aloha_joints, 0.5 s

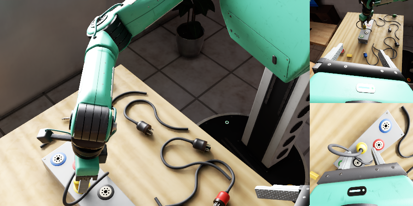R joints 67 4 -66 73 -133 101 80, 687 28 103, 23 -9 -97, -38 -92 0, 61. L joints 25 53 15 117 -81 92 -42, 515 367 332, 45 -69 -57, -90 -35 -27, 110. Torso joints 600. Camera 761 474 879, -34 -54 -77, -84 54 0
[0.428, 0.918, 0.269, 2.036, -1.421, 1.603, -0.732, 1.00, 1.174, 0.076, -1.147, 1.279, -2.325, 1.758, 1.400, 0.55, 0.600]

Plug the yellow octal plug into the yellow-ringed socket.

[0.428, 0.917, 0.268, 2.036, -1.422, 1.603, -0.733, 1.00, 1.342, 0.101, -1.226, 1.345, -2.128, 1.809, 1.499, 0.55, 0.600]
